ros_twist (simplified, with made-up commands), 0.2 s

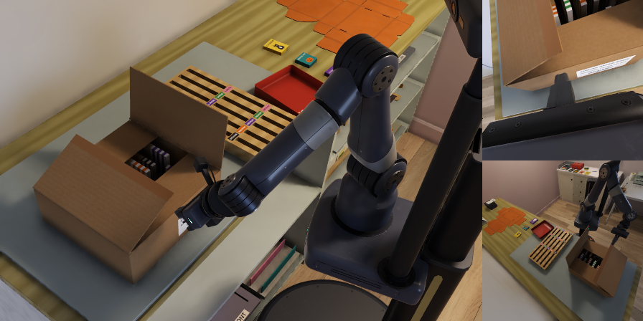R 432 302 172, 65 -16 -74, -24 -97 0, 0. Base. Camera 66 1012 1121, 23 -68 -70, -93 -37 6

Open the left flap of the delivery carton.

twist: {linear: {x: -0.005, y: -0.001, z: 0.000}, angular: {x: -0.01, y: 0.00, z: -0.01}}
gripper: {position: 0.000}
cmd_vel: {linear: {x: 0.000, y: 0.000}, angular: {z: 0.00}}
